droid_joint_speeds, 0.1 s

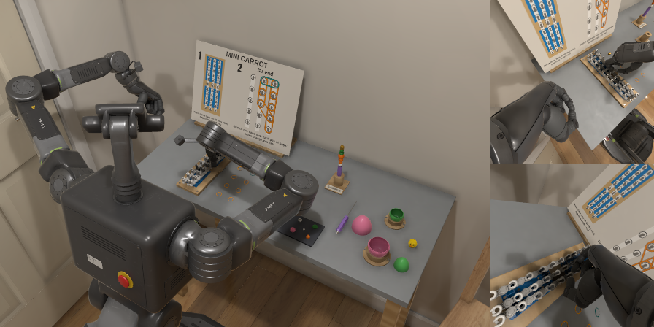R joints 89 13 -78 103 50 -80 56, 491 91 35, 0 0 -100, 85 53 0, 5, tips 18 32 107, 18 59 108, 6 45 63, -10 43 56, -22 42 51. L joints -31 118 39 91 135 -71 9, 468 324 133, -51 -35 -79, -86 30 42, 0, tips 17 -40 106, 20 -51 107, 6 -44 68, -10 -42 60, -22 -40 55. Torso joints 168. Base. Camera -419 -680 1132, 59 42 -69, 54 -84 -5

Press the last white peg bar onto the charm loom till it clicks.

[0.02, -0.01, 0.02, 0.01, 0.02, -0.03, 0.00, 0.93, 0.000, 0.000, 0.000, 0.000, 0.000, 0.000, 0.000, 0.000, 0.020, 0.000, -0.006, 0.021, 0.005, -0.011, 0.016, 0.00, 0.00, 0.00, 0.00, 0.00, 0.00, 0.00, 1.00, 0.000, 0.000, 0.000, 0.000, 0.000, 0.000, 0.000, 0.000, 0.000, 0.000, 0.000, 0.000, 0.000, 0.000, 0.000, 0.000, 0.000, 0.000, 0.00]
